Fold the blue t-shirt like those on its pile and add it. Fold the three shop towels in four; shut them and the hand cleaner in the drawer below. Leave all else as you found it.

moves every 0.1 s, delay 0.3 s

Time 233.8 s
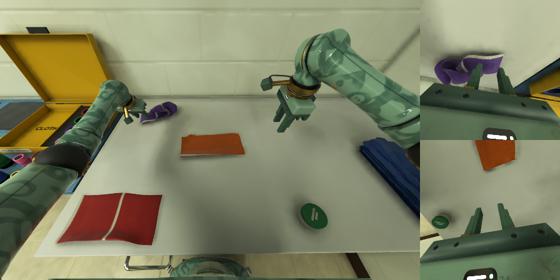C549 R557581335500599511500489599035e609552286 L414616391500589546400500500034e414572293 E500549

L501505502
L501511504
L502513505501499501500
L501511504
L501507502
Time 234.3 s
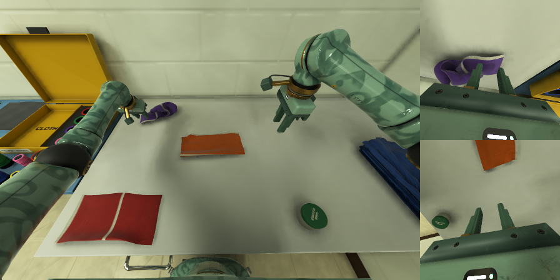C548 R557581335500599511500489599035e609552286 L415618392501589546400501500034e415571294 E500549

hold
hold
hold
hold
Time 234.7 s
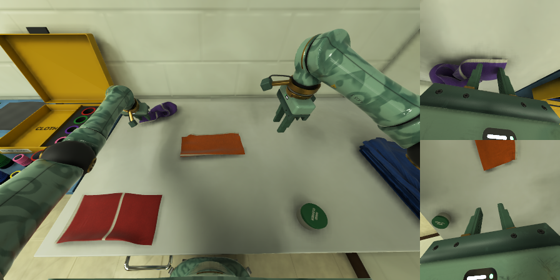C549 R557581335500599511500489599035e609552286 L415622393499588547400500499034e417571295 E500549

L500500500
L500501500
L500501501
L500502501
L500502501
L500501501
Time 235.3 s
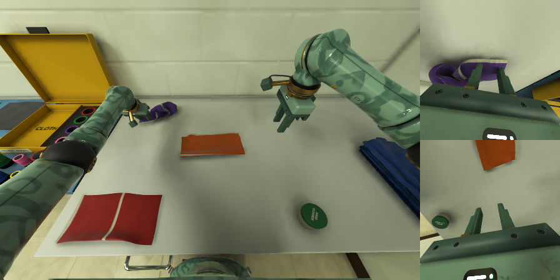C549 R557581335500599511500489599035e609552286 L415622393499588547400500499034e417571295 E500549

L500501501
L500501500
L500501500500500500490
L500502501500500500490
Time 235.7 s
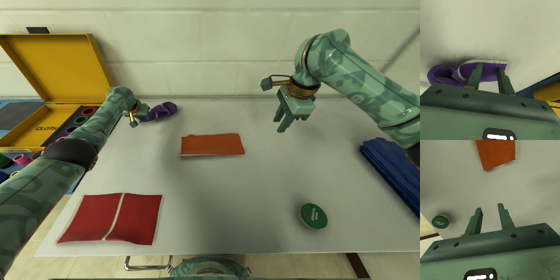C549 R557581335500599511500489599035e609552286 L415623394499588547400500499034e418569296 E500549

L500502501
L500502501500500500503
L500502500500500500495
L500502500500500500490
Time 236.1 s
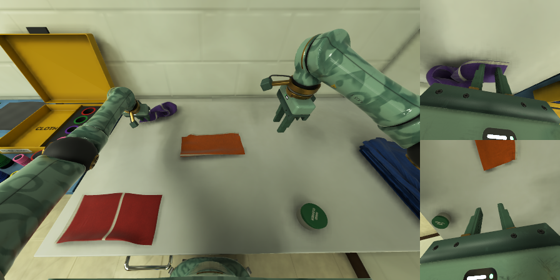C548 R557581335500599511500489599035e609552286 L415624395499588547400500499024e419569297 E500549

hold
L499502499500500500503
L499502499500500500495
L499502499499500500490
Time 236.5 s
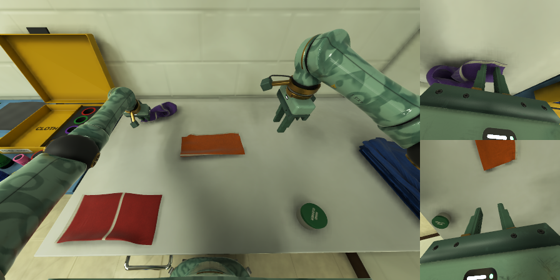C548 R557581335500599511500489599035e609552286 L415624395500588547400500499017e420568297 E500549

hold
L499503500500500500503
L499503500500500500497
hold
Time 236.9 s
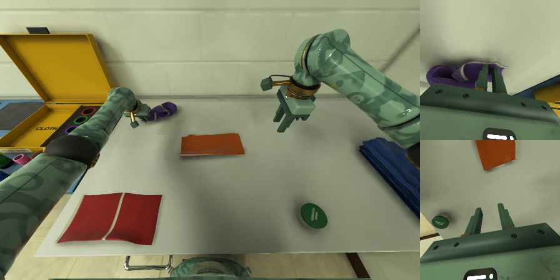C548 R557581335500599511500489599035e609552286 L415624395500589547400500499010e420568298 E500549

hold
hold
L500503498500500500495
hold
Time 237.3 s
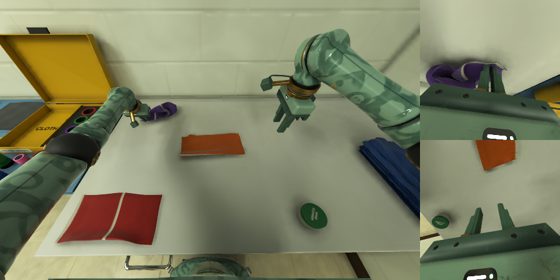C548 R557581335500599511500489599035e609552287 L415624395500588547400500500006e420567298 E500549

L499503499
R500500500
hold
hold
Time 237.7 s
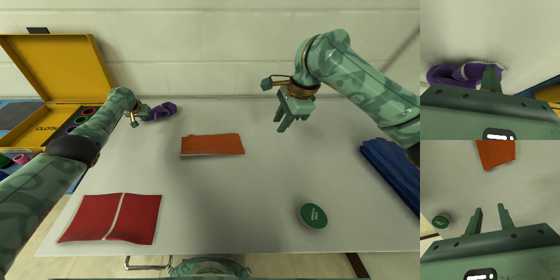C548 R557581335500599511500489599035e609552286 L415624395500588547400500500000e420568297 E500549

hold
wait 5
L500493496499500500522
L500485492499500500540
L500478491499500500538
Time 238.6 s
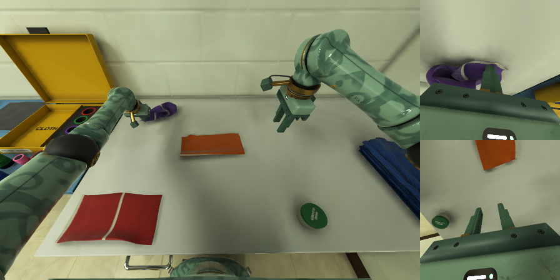C548 R557581335500599511500489599035e609552287 L415624395500588547400500500000e420568298 E500549

L500479490
L500486494
L500495497
hold
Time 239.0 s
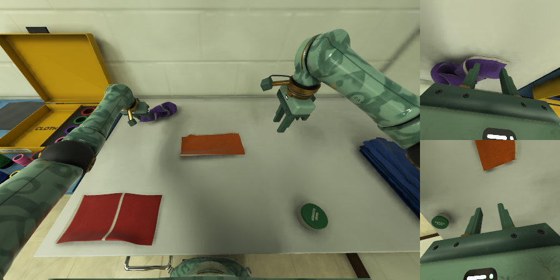C548 R557581335500599511500489599035e609552286 L415618392500589546400500500044e415571294 E500549

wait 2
L499499499 B500500499
L496499498500499501500 B500501496
L493499495500498501500 B500502493
L491500493500498500500 B500503491
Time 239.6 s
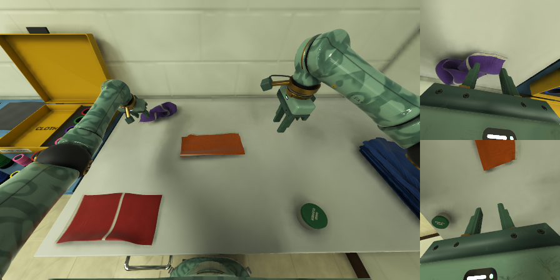C549 R557581335500599511500489599035e609552286 L415616391500589546400500500044e414572294 E500549

L489500492500498499500 B500504488
L486499491500497500500 B500504486
L484499489500497500500 B500505484
L483500488500496500500 B500506482
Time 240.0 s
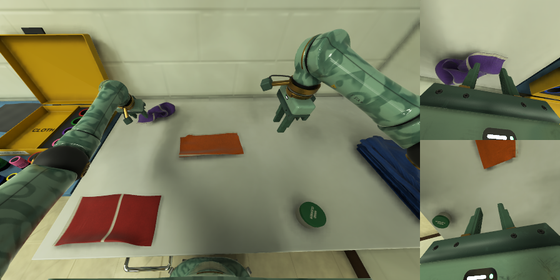C548 R557581335500599511500489599035e609552286 L412616389498589546400500497044e411574292 E500549

L481500486500496500500 B500506479
L480500485500496500500 B501506478
L480499484500496500500 B501507477
L479499484500495500500 B500507476
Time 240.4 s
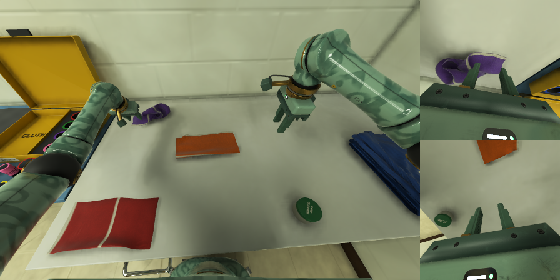C548 R557581335500599511500489599035e610552285 L406616385496589546400500492044e406577288 E500549

L478500482500495500500 B500507476
L479499481500495500500 B500508476
L480500482499495500500 B500508476
L480500482499495500500 B500507476
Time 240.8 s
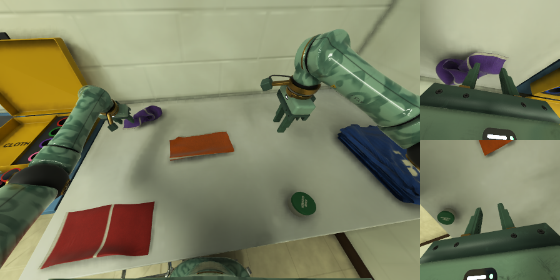C549 R557581335500599511500489599035e610552285 L397616378493589545401500486044e400579282 E500549

L481499482500496500500 B501507478
L483499483500496500500 B501507479
L483500484500496500500 B500506480
L485500485500496500500 B500505481
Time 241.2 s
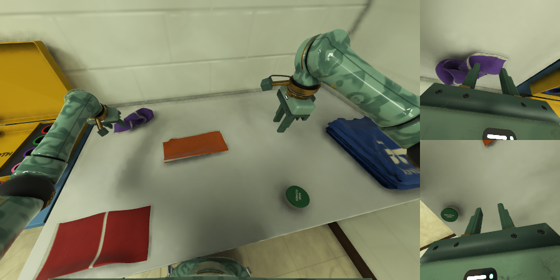C549 R557581335500599511500489599035e609552286 L388615371490589545402499479044e393581275 E500549

L488499486500497500500 B500505483
L490499489500498500500 B500504486
L491500490500498500500 B500504488
L493500492500498500500 B500503490
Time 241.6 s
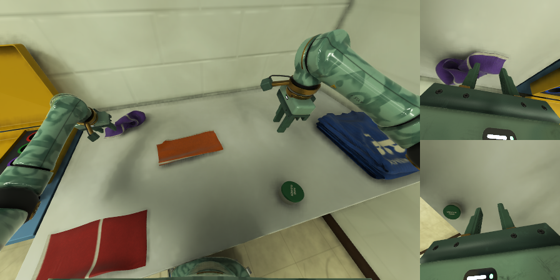C548 R557581335500599511500489599035e609552286 L382615364487589544404499473044e389582269 E500549

L495500494 B500502493
B500501496
L499499498
hold
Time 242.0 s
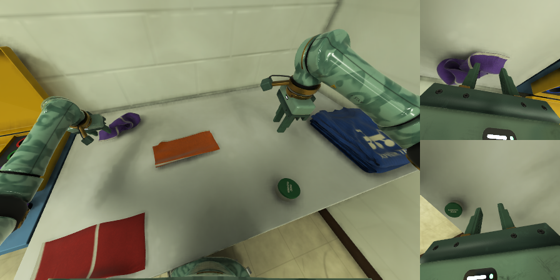C548 R557581335500599511500489599035e609552286 L378616361486589544404500471044e386582266 E500549

hold
hold
L500500500498499499500
L500500499495498498500
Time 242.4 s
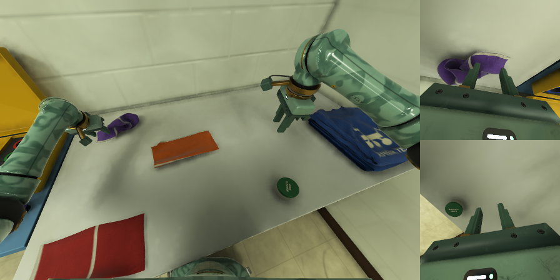C548 R557581335500599511500489599035e609552286 L378615360486589544404500470044e386582265 E500549

L499501499491497497500
L499501500489497496500
L500501500488497495500
L500501499488496495500
L500501499488496495500
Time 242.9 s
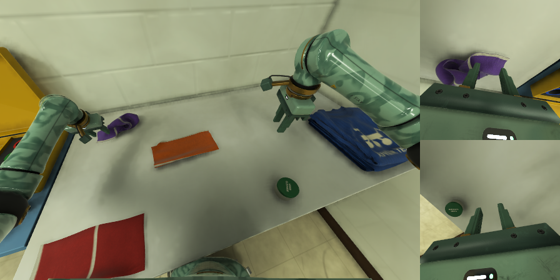C548 R557581335500599511500489599035e609552286 L377616360488593535405500468044e388579271 E500549

L500501499488496496500
L500500499490497497500
L501500499493498498500
L500499499
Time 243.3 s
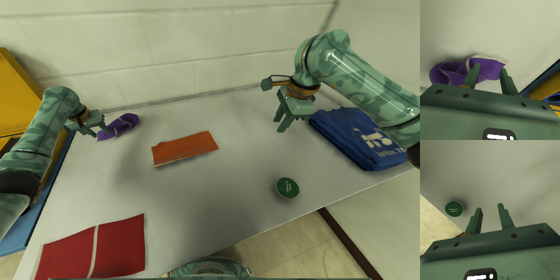C548 R557581335500599511500489599035e609552286 L377617360494598518407501463044e394573281 E500549

hold
L499499499500500500500
hold
hold
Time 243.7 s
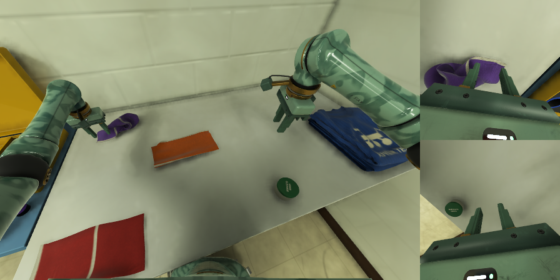C549 R557581335500599511500489599035e609552286 L378617360496599509408500460044e396570285 E500549

L498503502500502500500
L496508505500504500500
L495510506500505500500
L495509505501504500500
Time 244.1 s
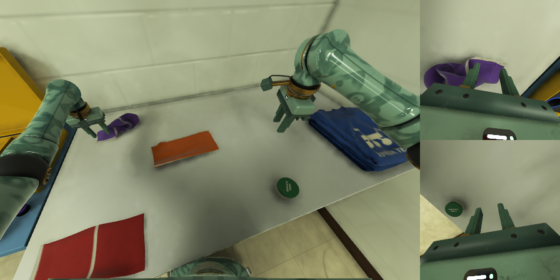C549 R557581335500599511500489599035e609552286 L377617360496600509408500461044e396569285 E500549

L497505503501503500500
hold
L500499500500500500500
hold
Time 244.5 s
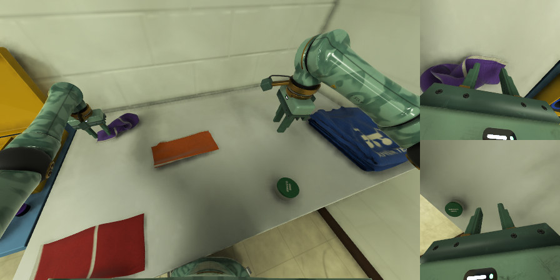C549 R557581335500599511500489599035e609552286 L375621362497600509406500466044e398567288 E500549

hold
L500500499
L500501499
L499502500
L500503500
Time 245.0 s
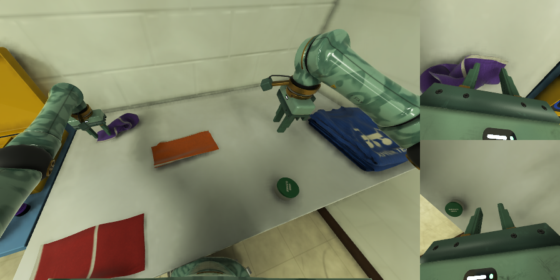C549 R557581335500599511500489599035e609552286 L375621363497600509406500467044e398566288 E500549

L500503500
L500503499
L500503500
L500503500
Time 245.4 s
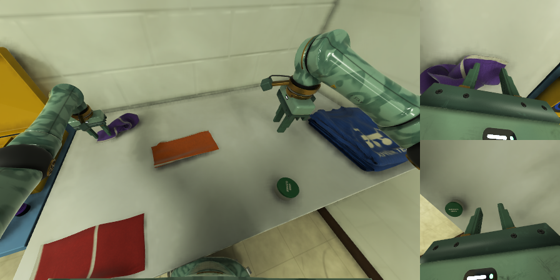C549 R557581335500599511500489599035e609552286 L375622363497600509406500467044e399566288 E500549

L500503500
L500503500
L500503500500500500495
L500502500
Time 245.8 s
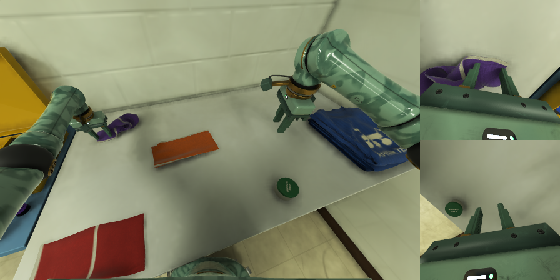C549 R557581335500599511500489599035e609552286 L375624363497600509406500467044e399566289 E500549

hold
L500502499
hold
L499502499
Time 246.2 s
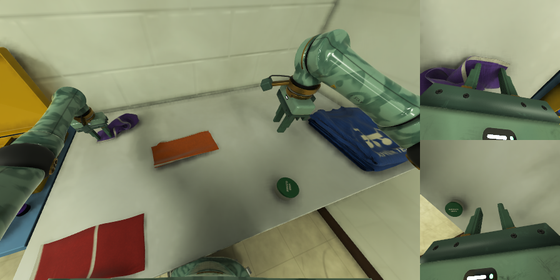C548 R557581335500599511500489599035e609552286 L375625363497599510406501467039e400566289 E500549

hold
L500503499
hold
hold
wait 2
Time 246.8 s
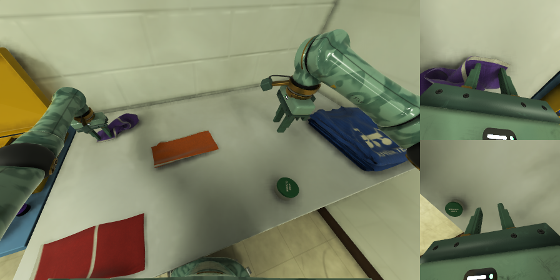C548 R557581335500599511500489599035e609552287 L375625363497599510406501467039e399566289 E500549

hold
hold
hold
hold
hold
hold
hold
hold
hold
hold
hold
hold
hold
L500504499
hold
L500503499
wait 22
L499504499500500500492
hold
L499503499
hold
L500503499499500501495
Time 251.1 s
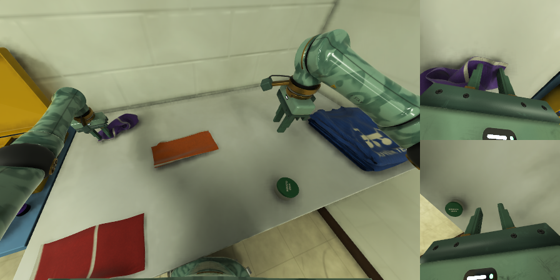C548 R557581335500599511500489599035e609552287 L375625363498599511406501467032e399566289 E500549

hold
L500504499499500500493
hold
L500503498499500500493
hold
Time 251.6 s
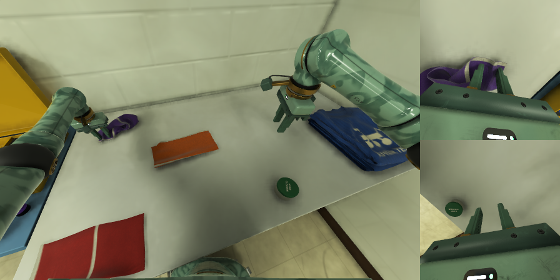C548 R557581335500599511500489599035e609552287 L375625363497599510405501467021e400566289 E500549

L500503499500499500495
hold
L500504499499500500495
hold
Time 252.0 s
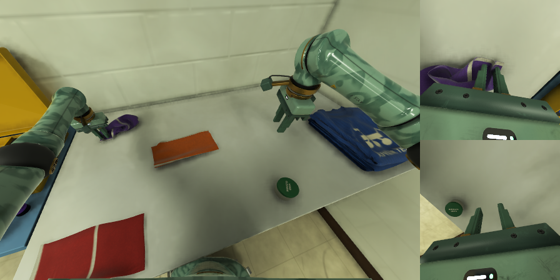C548 R557581335500599511500489599035e609552286 L375625363497599510405501467011e400566289 E500549

L500503499
L500503499500500500500
hold
hold
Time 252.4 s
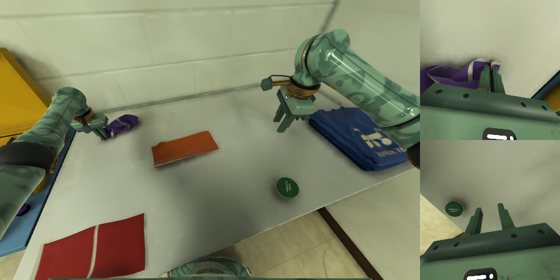C548 R557581335500599511500489599035e609552287 L375625363497600510406500467005e400565290 E500549

hold
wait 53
L501494499
L502486497
L503474495500500500495
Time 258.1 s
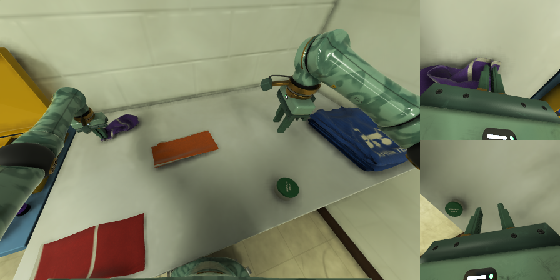C548 R557581335500599511500489599035e609552287 L375625363497599510406500467005e400566289 E500549

L505465494
L508461494500498500500
L511462495500495500500
L514464495500492499500
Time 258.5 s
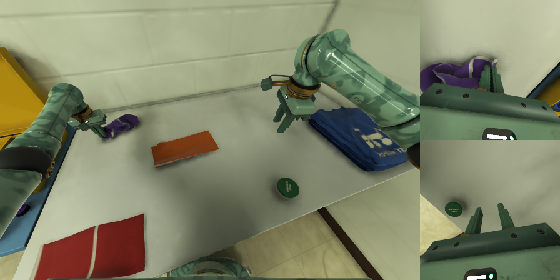C549 R557581335500599511500489599035e609552286 L376618362497599510406500467002e397567286 E500549

L517464496500490499500
L519463496501489499500
L519464497501488498500
L519463497501488498500e493484502
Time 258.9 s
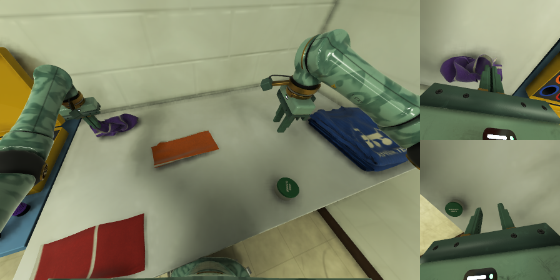C549 R557581335500599511500489599035e609552286 L381602360496599511409501459002e395567285 E500549

L519463497501488498500e487476500
L519463496501488498500e485471498
L519463495501488498500e485467498
L519463495501488498500e487465498
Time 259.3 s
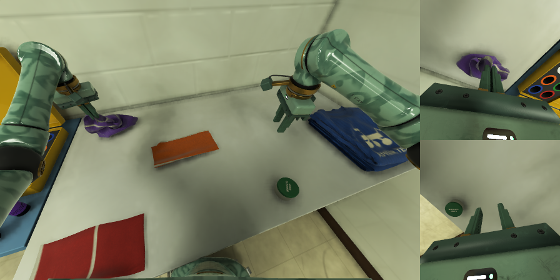C549 R557581335500599511500489599035e609552286 L388587359496599512416503445002e393561286 E500549

L519464496501488498500e490464498
L520464496501489497500e494465499
L523466495501489496500
L526469494501490496500
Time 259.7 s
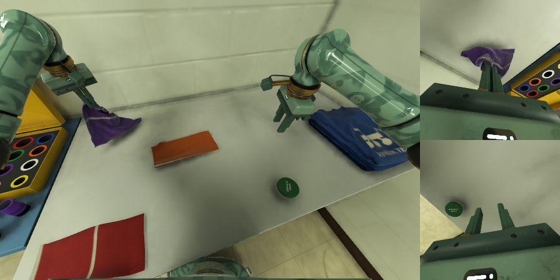C549 R557581335500599511500489599035e609552286 L396573357495599513427506432002e388548285 E500549

L529471494501491495500e501475500
L530472493501492494500e501475499
L530472493501492493500
L530472493501492493500
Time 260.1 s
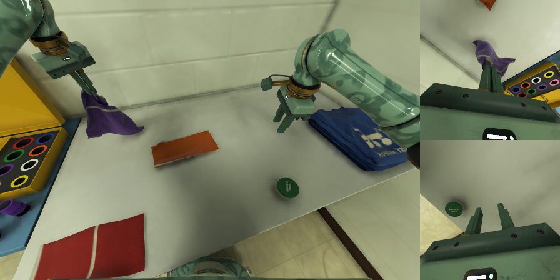C549 R557581335500599511500489599035e609552286 L406560355498599514438510422002e387537285 E500549

L530472493500492494500
L531472493500493494500
L531472493501493494500
L531472493501492494500
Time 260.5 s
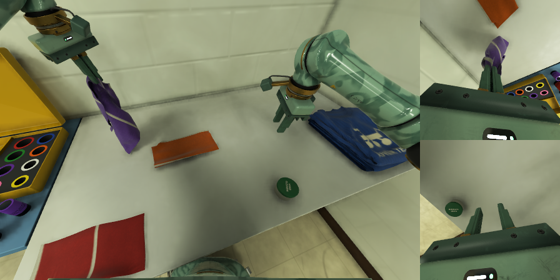C549 R557581335500599511500489599035e609553286 L419548352505599516449516416002e389528286 E500549

L530473493501492494500
L531474493501492494500
L531475493500492494500
L533480491499492495500
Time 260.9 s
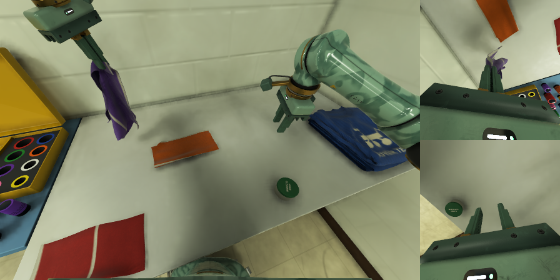C548 R557581335500599511500489599035e609552286 L431537350511598517460520411002e393520287 E500549

L536486488499491496500
L538489486499491497500
L537488487499491497500
L537488487498491496500
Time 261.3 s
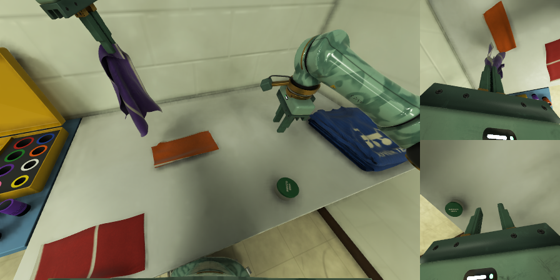C549 R557581335500599511500489599035e609552286 L445528346516597519472523407002e398513288 E500549

L537489487498491496500
L537489487498491496500
L536489487498491496500
L529491489499493497500e516493504
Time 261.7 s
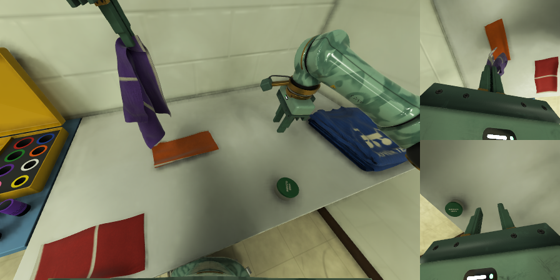C549 R557581335500599511500489599035e609552286 L460524341518597519486522403002e404506289 E500549

L521493492499495498500e513497504
L511497496
L504498498500499499500
hold
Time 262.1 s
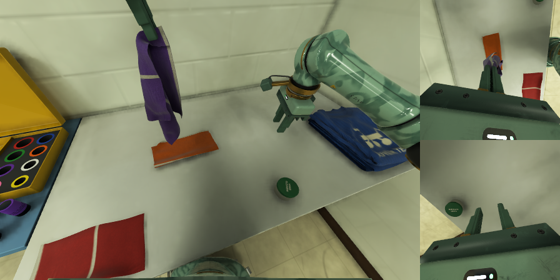C548 R557581335500599511500489599035e609552286 L474520336520596519498520402002e411502290 E500549

hold
hold
L500500500
B498499502
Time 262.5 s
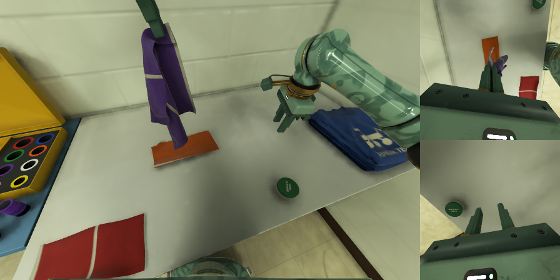C548 R557581335500599511500489599035e609552286 L476519335520596519500520402002e411502290 E500549

B492495510
B481489522
B471483534
B462477545
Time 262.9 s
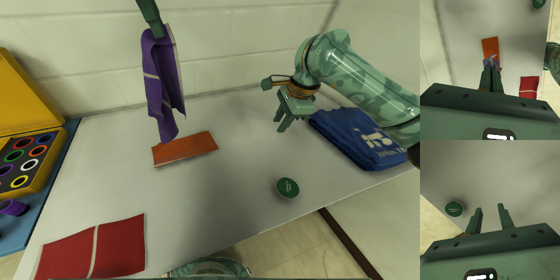C549 R557581335500599511500489599035e609552286 L476519335520596519499519402002e411502288 E500549

B456473553
B453471556
B453471556
B456473552
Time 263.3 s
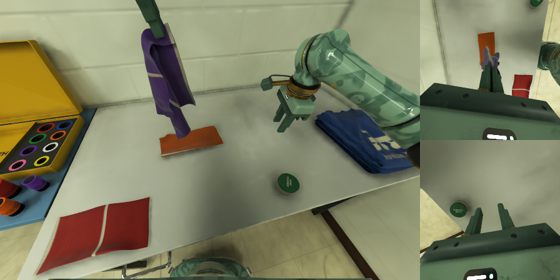C549 R557581335500599511500489599035e609552286 L476519335520596519499520402002e411502286 E500549

B462477545
B471483534
B482489522
hold
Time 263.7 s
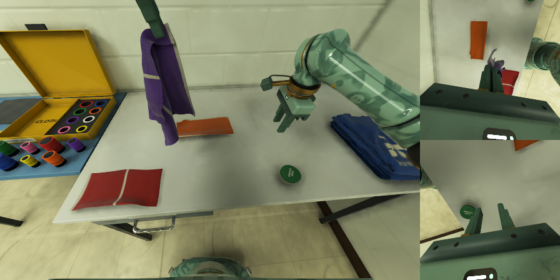C548 R557580335500599511500489599035e609552287 L476519335520596519499520402002e411502288 E500549

hold
hold
hold
hold
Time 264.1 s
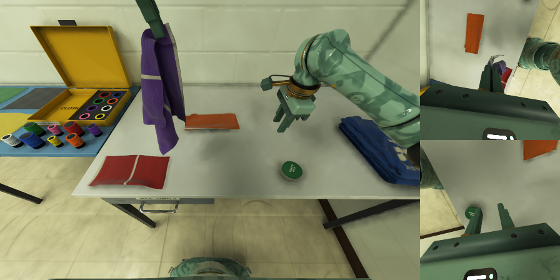C548 R557581335500599511500489599035e609552287 L476519335520596519499520402002e411502290 E500549

hold
hold
hold
hold
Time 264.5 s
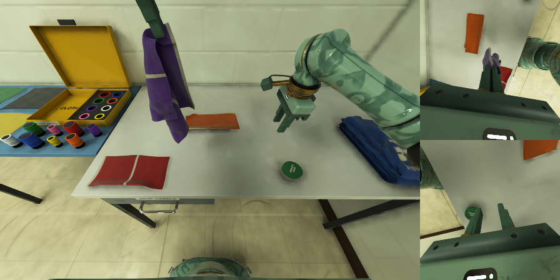C548 R557581335500599511500489599035e609552286 L476519335520596519499520402002e411502290 E500549

hold
hold
hold
hold
